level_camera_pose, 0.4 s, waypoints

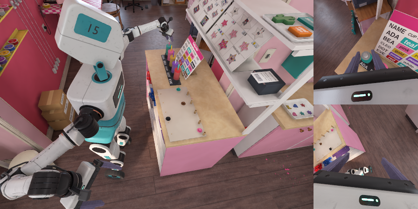R -157 687 121, 44 89 15, -41 34 -85, 128. L 159 807 1395, 34 82 46, 80 0 -60, 44. Base. Camera 1878, 3 80 60, 100 -4 0
R461672280544589515459534415128 L540702599534582546580500440044 B500500500

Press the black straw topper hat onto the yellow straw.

L537696583541582540570500428044
